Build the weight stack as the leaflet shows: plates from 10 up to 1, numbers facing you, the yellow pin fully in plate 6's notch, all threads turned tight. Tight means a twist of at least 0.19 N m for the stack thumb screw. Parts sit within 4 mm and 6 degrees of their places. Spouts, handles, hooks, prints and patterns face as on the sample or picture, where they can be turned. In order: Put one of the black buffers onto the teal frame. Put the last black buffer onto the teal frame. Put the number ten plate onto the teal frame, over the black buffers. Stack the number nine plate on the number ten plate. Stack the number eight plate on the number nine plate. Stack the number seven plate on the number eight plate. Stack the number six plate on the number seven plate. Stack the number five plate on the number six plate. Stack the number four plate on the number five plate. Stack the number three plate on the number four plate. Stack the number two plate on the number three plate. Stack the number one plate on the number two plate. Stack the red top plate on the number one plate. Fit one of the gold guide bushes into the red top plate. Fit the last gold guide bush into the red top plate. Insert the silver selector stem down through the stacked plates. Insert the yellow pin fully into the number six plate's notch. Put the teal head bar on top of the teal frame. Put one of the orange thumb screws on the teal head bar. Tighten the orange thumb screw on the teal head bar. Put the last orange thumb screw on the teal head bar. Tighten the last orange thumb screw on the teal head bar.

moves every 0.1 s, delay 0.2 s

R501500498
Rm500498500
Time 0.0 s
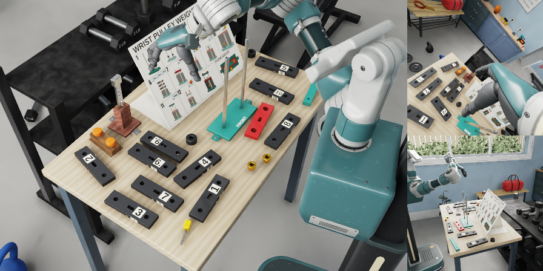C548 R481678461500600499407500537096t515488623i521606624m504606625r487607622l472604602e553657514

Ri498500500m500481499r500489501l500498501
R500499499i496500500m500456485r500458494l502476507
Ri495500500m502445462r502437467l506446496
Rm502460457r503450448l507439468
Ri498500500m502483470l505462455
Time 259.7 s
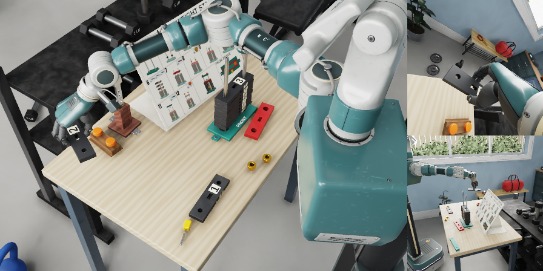C548 R411725453494600507411498454040t515521624i524576625m507576626r490543555l478541551e511657487

R497451470500516500500e490477492
R501453468500517500500e487477489
R505456465501518500500e488477488
R509459463501519500500e487478486
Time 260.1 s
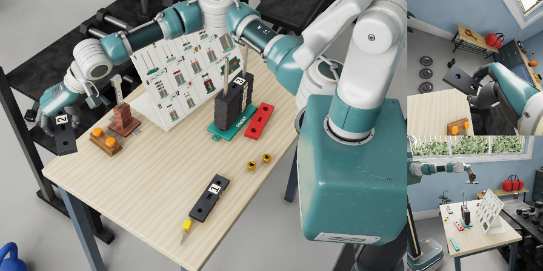C548 R410705442495599509403498475040t515521624i524576625m507576626r490543555l478541551e508647484

R511461462500519500500e485481484
R511468466500516500500e486483484
R510475473500513500500e488485485
R508484483500508500500e492489489
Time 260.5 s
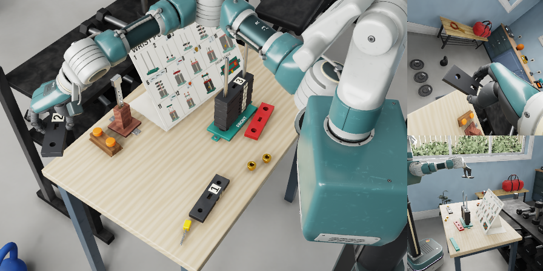C548 R414691427498599510400498501040t515521624i524576625m507576626r490543555l478541551e502639478

R505491492
R502496498500501500500
hold
hold
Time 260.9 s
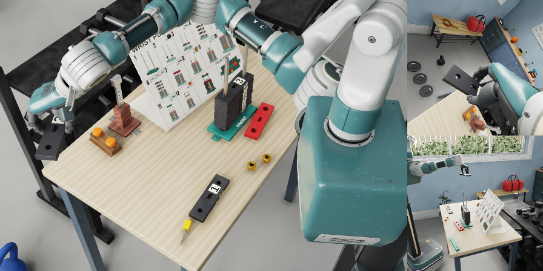C548 R416687423499599511400498508040t515521624i524576625m507576626r490543555l478541551e501636475

B497499497
B490493487
B480486472
B469478456
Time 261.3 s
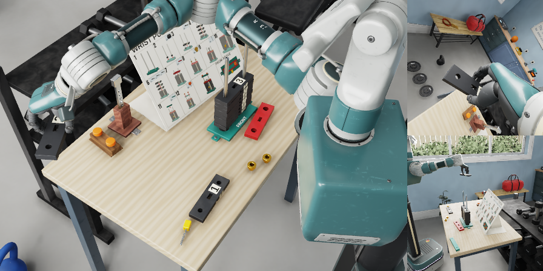C548 R418688427499599511401498510040t515521624i524576625m507576626r490543555l478541551e503636477

B460472443
B452467434
B447465428
B445464425
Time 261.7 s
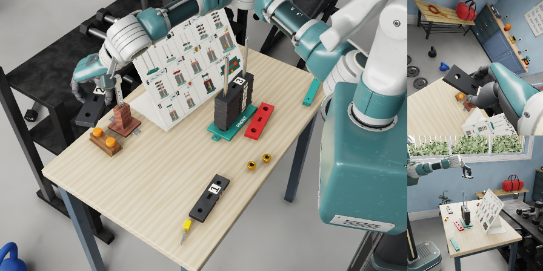C548 R444687458500599511403498525040t515521624i524576625m507576626r490543555l478541551e537636496

B445465425
B447466428
B452469434
B460473443
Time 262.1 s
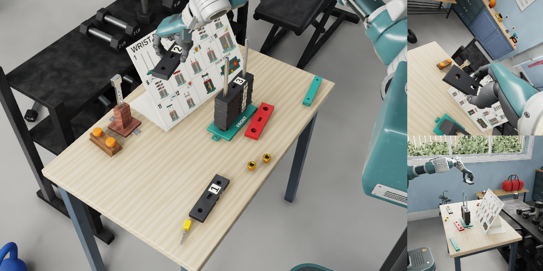C548 R490687496503599510411498545040t515521624i524576625m507576626r490543555l478541551e588636512

B469479455
B478485469
B489492485
hold
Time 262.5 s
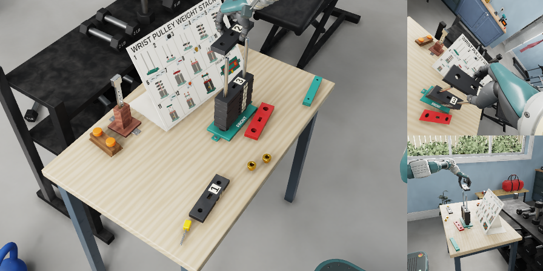C548 R523687515504599510418498557040t515521624i524576625m507576626r490543555l478541551e622636516

hold
hold
hold
hold
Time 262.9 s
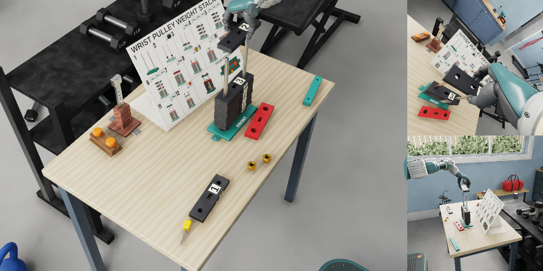C548 R523688515504599510418498557040t515521624i524576625m507576626r490543555l478541551e623636517

hold
hold
hold
hold
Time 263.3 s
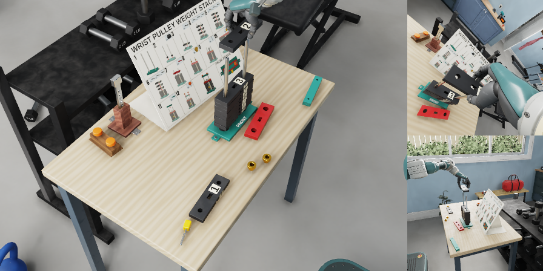C548 R525687515504599510418498558040t515521624i524576625m507576626r490543555l478541551e624636517

hold
R497498495
R494499492499499500500
R494504492
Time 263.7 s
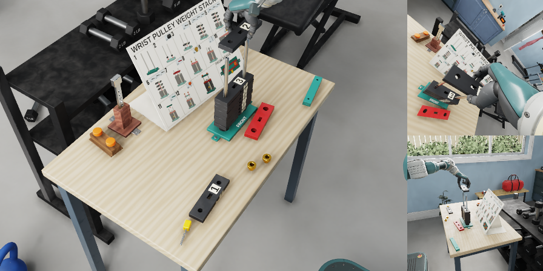C548 R524687515504599510418498558040t515521624i524576625m507576626r490543555l478541551e623636517

R497508495
R500506498
R501500499500500501500
hold
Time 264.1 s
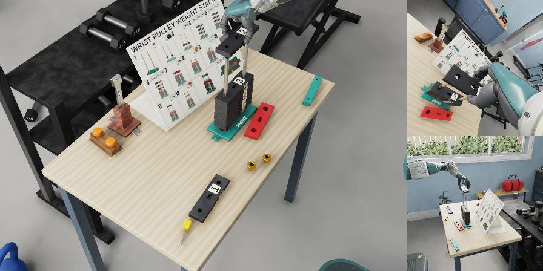C548 R522691513504600509418499557040t515521624i524576625m507576626r490543555l478541551e622637517

hold
hold
hold
hold
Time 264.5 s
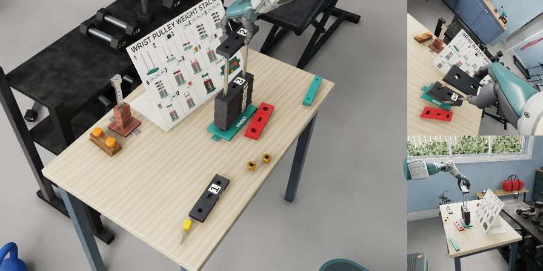C548 R522691513504600509418498557040t515521624i524576625m507576626r490543555l478541551e622638517

R501503498
R501509499
R501512499
R500510499
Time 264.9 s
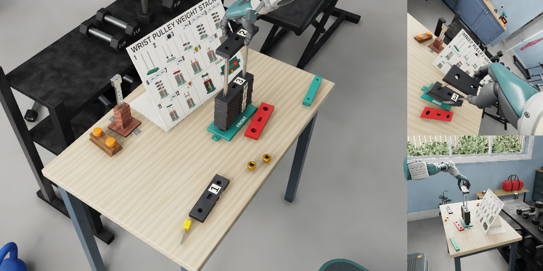C548 R522693513504600508418498557040t515521624i524576625m507576626r490543555l478541551e622639517

R500509498
R501507498
R501503498
hold
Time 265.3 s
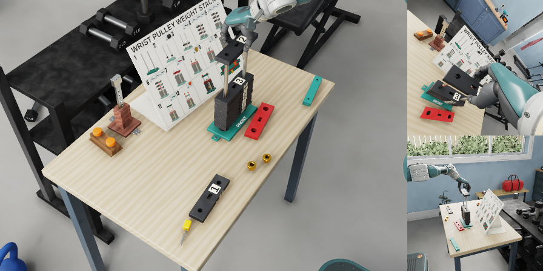C548 R522698514504600508418498557040t515521624i524576625m507576626r490543555l478541551e622641517

R500497498
hold
R500499498
R500508498e499502500
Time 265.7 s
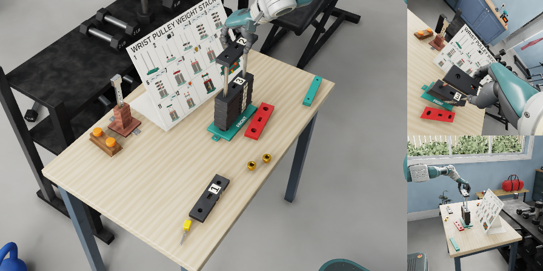C548 R522699514504600509418498557040t515521624i524576625m507576626r490543555l478541551e622641517

R500520498e497507500
R500532498e494515500
R500540499e493520500
R500544499e494523500
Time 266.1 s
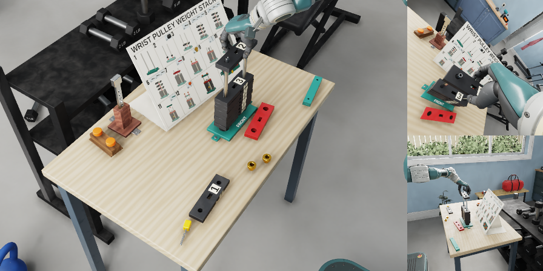C548 R522707514504600509418498557040t515521624i524576625m507576626r490543555l478541551e620645517

R501544498e493522499
R501539498e493519499
R500530498e495517498
R500518498e497512499
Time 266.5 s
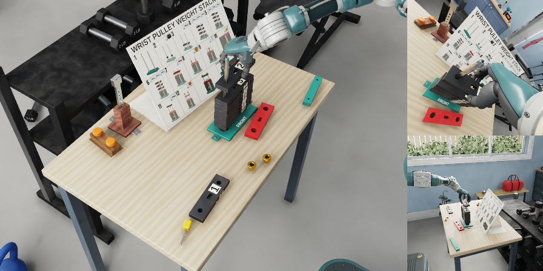C548 R522726514504600508418499557040t515521624i524576625m507576626r490543555l478541551e618653517

R501512498e498508499
R501507498e497503499
R499499499e497501499
Re500500500
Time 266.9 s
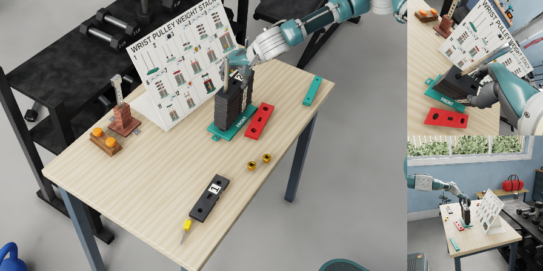C548 R522733514504600508418498557040t515521624i524576625m507576626r490543555l478541551e617657517

hold
Rt505534488i498484497
R501499498t503526492i499488498m499487496
Rt501509498i500496499m500495499
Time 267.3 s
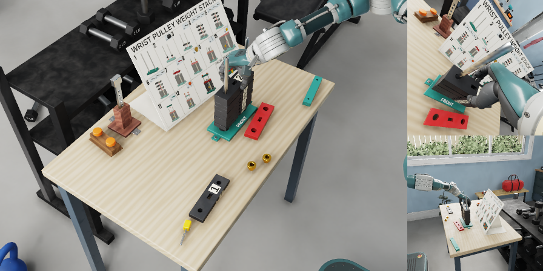C548 R522733514504600508418498557040t515521624i524576625m507576626r490543555l478541551e617657517

Rt499499500i500501500m500501500
Rt500499500i500501500m500501500
Rt500499500i500501500m500502500
Rt500498500i500502500m500502500
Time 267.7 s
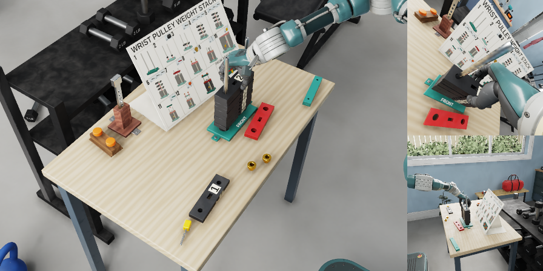C548 R522733514503600509418498557045t515519624i524578625m507578626r490543555l478541551e617657517

Rt500493500i500505500m500505500r500499501l500499501
Rt500491500i500507500m500506500r500499502
Rt500494500i500504500m500503500r500498506l500499504
Ri499500500m499500499r500499504
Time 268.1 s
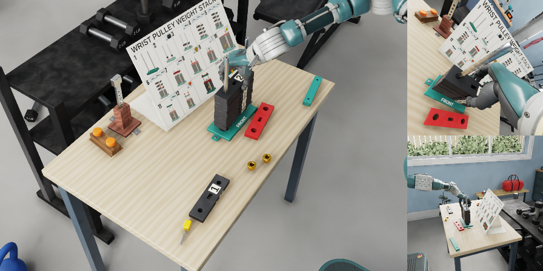C548 R522733514503600509418498557055t515513624i524583625m507583626r490543556l478541551e617657517

Ri500498500m499498499r500498506l501499506
Ri500498500r500499505l501500503
R500499499t500501500l500500503
Rr500500502l500500502
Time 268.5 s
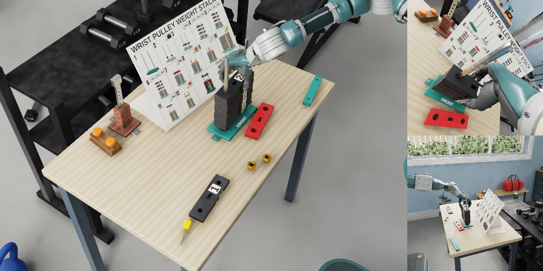C548 R522733514504600508418498557057t515511624i524583625m506582625r490540564l478540557e617657517

Rr500500501
Rr500500501
R500497499
R500486499
R501473499
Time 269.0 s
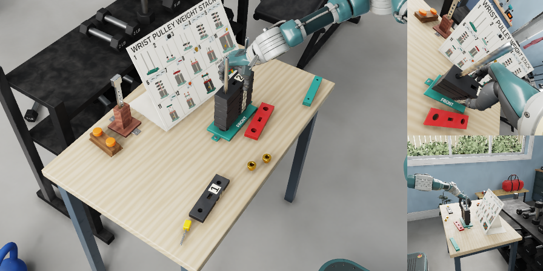C548 R522733514504600508418498557056t515511624i524583625m506582625r490540566l478540559e617657517

R501459498
R501450498e505475501
R499445497e505472500
R497445495e501474498
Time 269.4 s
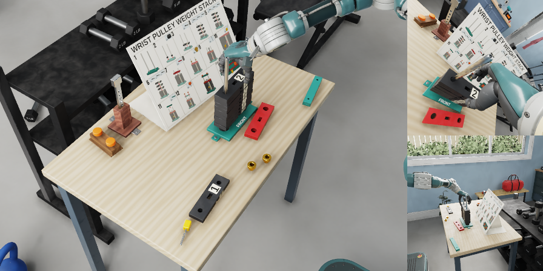C548 R522721514503600509418498557056t515511624i524583625m506582625r490540566l478540559e619650517

R490449487500499500500
R483455477500497500500
R477474466500497500500
R475494458500497500500e469494486
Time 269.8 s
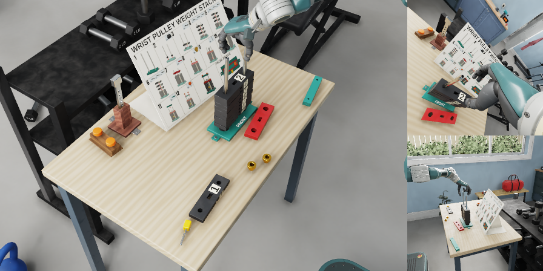C548 R520699511503600509417498556056t515511624i524583625m506582625r490540566l478540559e617640516

R478515455
R482526456500498500500
R487535458500498500500
R489537460
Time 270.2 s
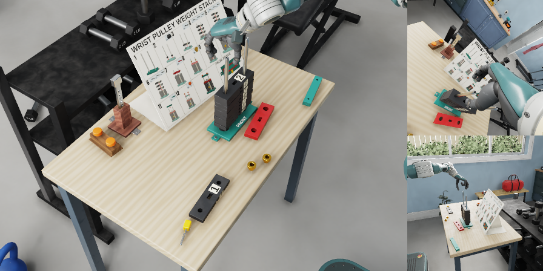C548 R510698494503600509415498553056t515511624i524583625m506582625r490540566l478540559e604640510

R491538460500499501500e474519485
R492539460500499501500e474520483
R494539460e477521483
R495540460500499500500e476523481
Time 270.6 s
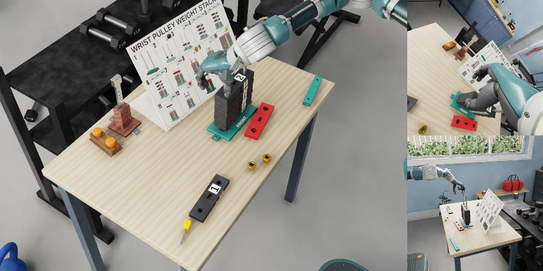C548 R505714477503600509414498551056t515511624i524583625m506582625r490540566l478540559e593648503

R496539460
R497538459
R499539458
R499538459500499501500e481525474
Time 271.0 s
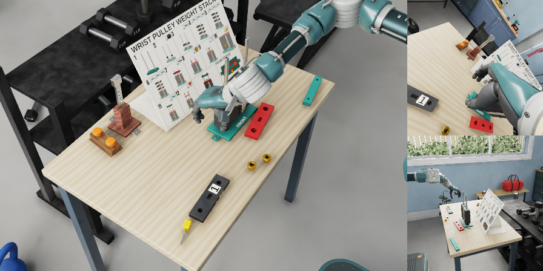C548 R503733459503600509414498550056t515511624i524583625m506582625r490540566l478540559e583658494

R499537458
R500536459
R500531465
R501524473e496529480
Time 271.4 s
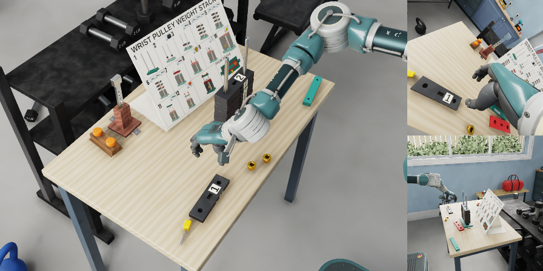C548 R502747444502600509413497549056t515511624i524583625m506582625r490540566l478540559e576670482

R501513485e501522490
hold
hold
R501499499
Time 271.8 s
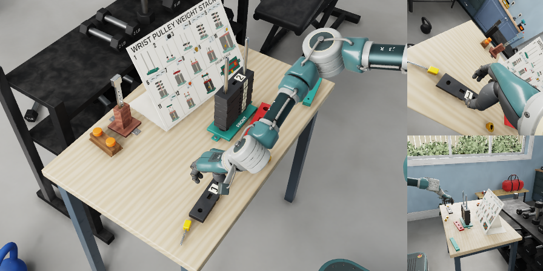C548 R502755434502600509413497549056t515511624i524583625m506582625r490540566l478540559e575678477

hold
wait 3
R500500500
R500501500
R501501500
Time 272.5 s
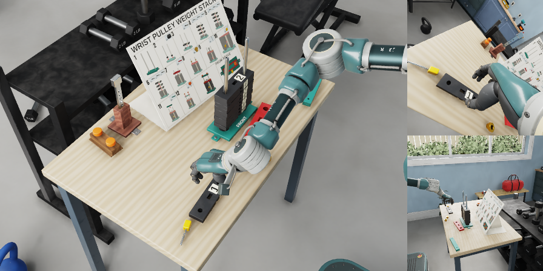C548 R502755434502600509413497549056t515511624i524583625m506582625r490540566l478540559e575678477

hold
hold
hold
R501513499e505518497
R501526499e511533495
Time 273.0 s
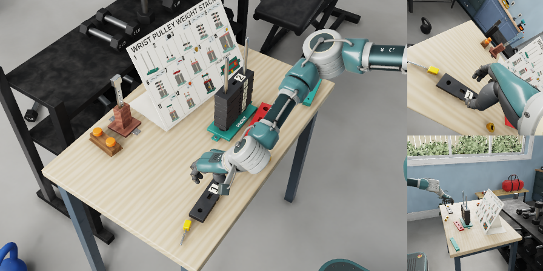C548 R503756435502600509413497549056t515511624i524583625m506582625r490540566l478540559e575678477

R501531500e512537492
R500527500e511530492
R501522499e510526492
R501517499e510522493
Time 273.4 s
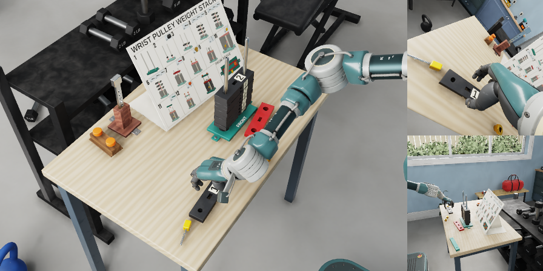C548 R502767435502600509413497550056t515511624i524583625m506582625r490540566l478540559e579691474

R501510500e506513495
hold
hold
hold
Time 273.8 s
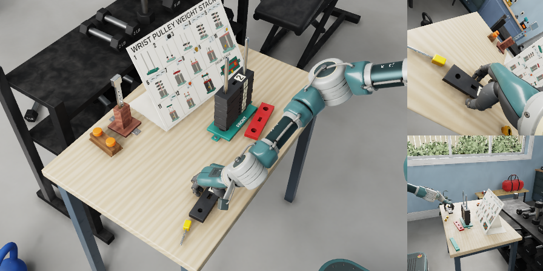C548 R503772435502600509413497549056t515511624i524582625m506582625r490540566l478540559e582697472

Rt500505500i500495500m500495500
hold
Ri500495500m500495500
Rt500504500i500495500m500495500
Rt500504500i500495500m501500500
Rt500504500i499500500m500501500
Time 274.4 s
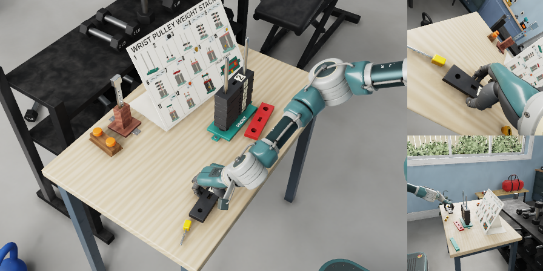C548 R503772435502600509413497549048t515514624i524578625m506577625r490540566l478540559e582697473

Rt500505500i500501500
Rt500505500
Rt501505500
R500501499t501501500i500499500
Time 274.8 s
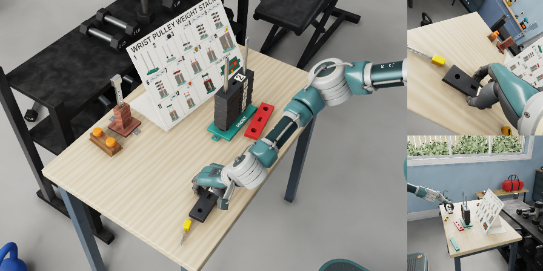C548 R503771435502600509413497549045t514519625i524578626m506578625r490540566l478540559e582697473

Rt501513498i499492499m500493499r500500499l501500499
Rt503526493i499486497m500487497r500500497l501500498
Rt504535489i498482496m500484495l501500497
Rr500500497
Rt504535488i498482496m499484495r500500497l501500498
Rr500500497l500500498
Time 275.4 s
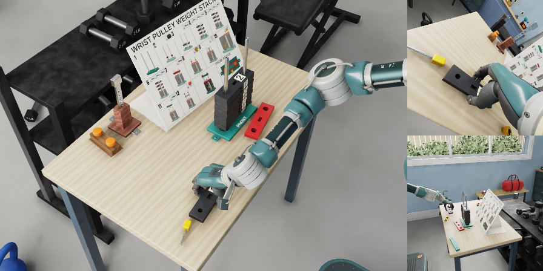C548 R503772435502600508413497549040t514521624i524576625m506576625r490540563l479540557e582697472

Rr500500497l500500498
hold
Rr500501497l500501498
R500494499
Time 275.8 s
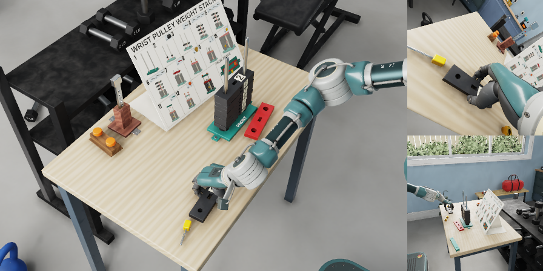C548 R503772435502600508413497549040t514521624i523576625m506576625r490540560l479540554e582697472

R500484499
R500470500r500501498l500501498
R500456500
R504448507e499476521
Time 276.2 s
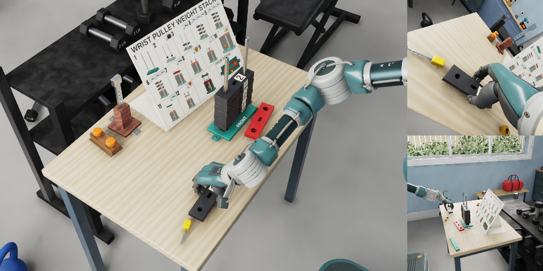C548 R503764435502600509413497549040t515521624i523576625m506576625r490541557l478541551e582695475

R508448520t503534488r499502499e504473529
R512452532e512474535
R514455536500501499500e516475535
R514455535e518475533
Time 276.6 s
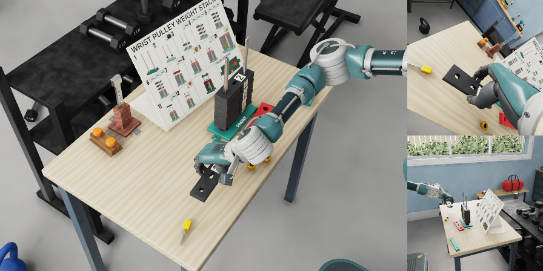C548 R505747442501600509413497549040t515521624i523576625m506576625r490543556l478542551e584685486

R514455535e519474531
R514454534500501500500e520475528
R514454533e521474526
R514454533501501500500e521474523
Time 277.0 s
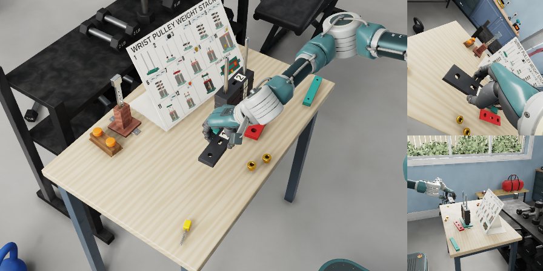C548 R511729458502600509414497550040t515521624i523576625m506576625r490543556l478542551e592675499

R514454533501501500500e522475521
R514455533501502499500e522475519
R514455533t502534488i499481496e523477517
R513456534500502500500e525478516
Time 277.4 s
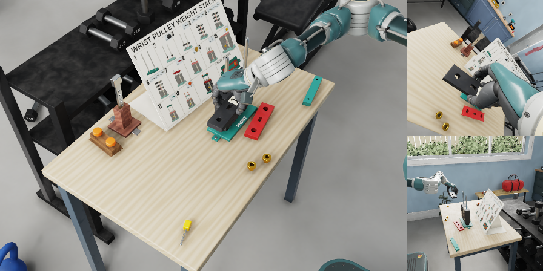C548 R517711472502600509415497552040t515521624i523576625m506576625r490543556l478542551e602664509

R513458537500502500500e525478514
R510463542501502499500e526482513
R507468546e523486510
R503477549501502500500e522491509
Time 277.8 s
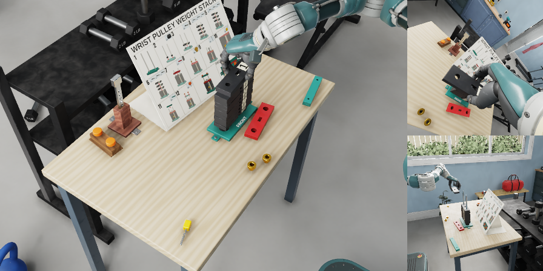C548 R523692491503599509416498554040t514521624i524576625m506576625r490543556l478542551e612656515

R500486551e518496507
R498495545e514500505
R498504531e507504502
R499508515e503504501
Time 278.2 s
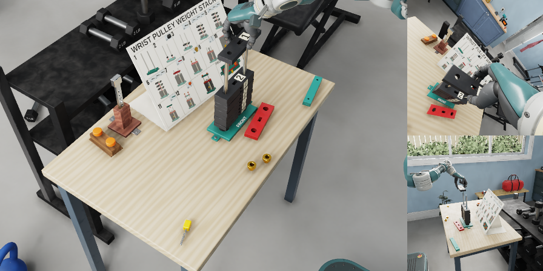C548 R523688510503599510417497556040t514521624i524576625m506576625r490543556l478542551e620654518

R499503504
hold
hold
hold
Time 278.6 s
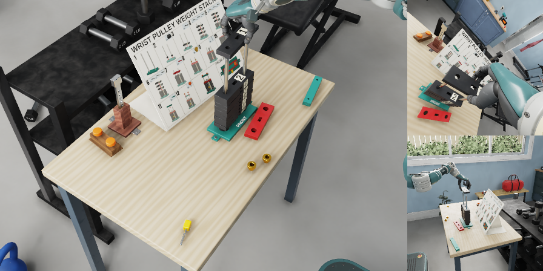C548 R522691514503599510417497556040t514521624i524576625m506576625r490543556l478542551e621655518

hold
hold
hold
R500497496
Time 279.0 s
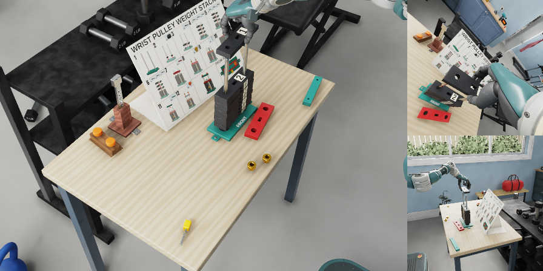C548 R522691514503599510417497556040t514521624i524576625m506576625r490543556l478542551e621655518

hold
hold
hold
R501503498499501501500
R501508497498502501500
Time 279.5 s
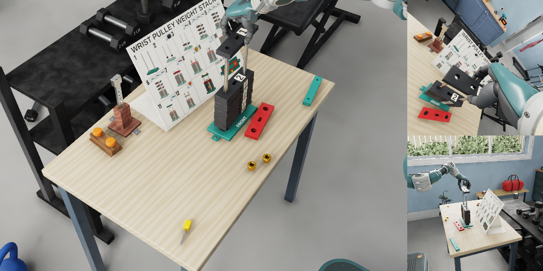C548 R522691514503599510417497556040t514521624i524576625m506576625r490543556l478542551e621655518

R501511498498502501500
R501509498499501501500
R501508498
R501506498
